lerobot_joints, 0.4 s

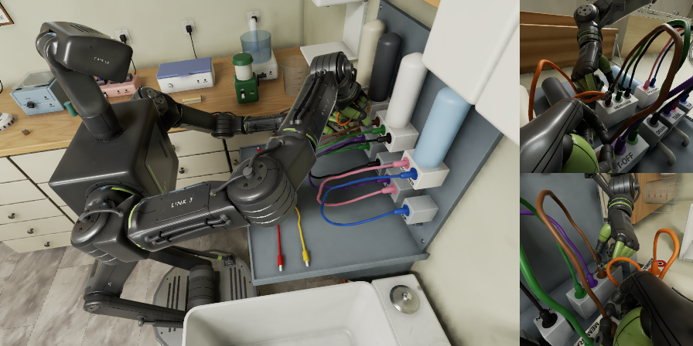R joints 108 11 -89 67 86 -66 -54, 631 7 223, 70 -29 -65, 0 91 -41, 0, tips 19 36 104, 20 51 106, 6 45 63, -11 43 56, -22 42 51. L joints 39 28 -31 81 -28 30 64, 625 83 137, 70 -68 -23, 1 34 -94, 0, tips 18 -37 107, 19 -51 109, 7 -45 63, -10 -43 56, -22 -42 51. Torso joints 404. Base. Camera 329 -544 676, 2 70 -72, 99 -12 -9
{"right_j1.pos": 108.2, "right_j2.pos": 11.0, "right_j3.pos": -88.8, "right_j4.pos": 67.0, "right_j5.pos": 85.8, "right_j6.pos": -66.0, "right_j7.pos": -53.8, "right_grip.pos": 0, "right_thumb_x.pos": 18.9, "right_thumb_y.pos": 35.8, "right_thumb_z.pos": 104.0, "right_index_x.pos": 19.5, "right_index_y.pos": 50.9, "right_index_z.pos": 105.9, "right_middle_x.pos": 6.5, "right_middle_y.pos": 45.0, "right_middle_z.pos": 62.8, "right_ring_x.pos": -10.6, "right_ring_y.pos": 43.4, "right_ring_z.pos": 55.8, "right_little_x.pos": -21.9, "right_little_y.pos": 41.8, "right_little_z.pos": 50.7, "left_j1.pos": 39.3, "left_j2.pos": 28.1, "left_j3.pos": -31.3, "left_j4.pos": 80.8, "left_j5.pos": -28.2, "left_j6.pos": 30.4, "left_j7.pos": 64.1, "left_grip.pos": 0, "left_thumb_x.pos": 18.2, "left_thumb_y.pos": -36.6, "left_thumb_z.pos": 107.0, "left_index_x.pos": 19.4, "left_index_y.pos": -50.7, "left_index_z.pos": 108.9, "left_middle_x.pos": 6.8, "left_middle_y.pos": -44.8, "left_middle_z.pos": 63.0, "left_ring_x.pos": -10.1, "left_ring_y.pos": -43.4, "left_ring_z.pos": 55.6, "left_little_x.pos": -21.8, "left_little_y.pos": -41.6, "left_little_z.pos": 50.7, "t1.pos": 403.9, "forward.pos": 0.0, "left.pos": 0.0, "turn_left.pos": 0.0}

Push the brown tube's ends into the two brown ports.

{"right_j1.pos": 110.0, "right_j2.pos": 12.4, "right_j3.pos": -90.3, "right_j4.pos": 71.2, "right_j5.pos": 86.1, "right_j6.pos": -65.8, "right_j7.pos": -50.4, "right_grip.pos": 0, "right_thumb_x.pos": 20.5, "right_thumb_y.pos": 55.7, "right_thumb_z.pos": 94.5, "right_index_x.pos": 23.3, "right_index_y.pos": 34.1, "right_index_z.pos": 95.3, "right_middle_x.pos": 6.5, "right_middle_y.pos": 45.0, "right_middle_z.pos": 62.9, "right_ring_x.pos": -10.8, "right_ring_y.pos": 43.5, "right_ring_z.pos": 55.4, "right_little_x.pos": -21.3, "right_little_y.pos": 41.8, "right_little_z.pos": 51.0, "left_j1.pos": 38.8, "left_j2.pos": 28.7, "left_j3.pos": -31.3, "left_j4.pos": 82.4, "left_j5.pos": -28.1, "left_j6.pos": 29.9, "left_j7.pos": 64.4, "left_grip.pos": 0, "left_thumb_x.pos": 20.2, "left_thumb_y.pos": -57.6, "left_thumb_z.pos": 94.0, "left_index_x.pos": 23.2, "left_index_y.pos": -31.8, "left_index_z.pos": 92.6, "left_middle_x.pos": 6.8, "left_middle_y.pos": -44.8, "left_middle_z.pos": 63.1, "left_ring_x.pos": -10.2, "left_ring_y.pos": -43.5, "left_ring_z.pos": 55.4, "left_little_x.pos": -21.4, "left_little_y.pos": -41.5, "left_little_z.pos": 50.8, "t1.pos": 403.1, "forward.pos": 1.2, "left.pos": 0.1, "turn_left.pos": 0.0}
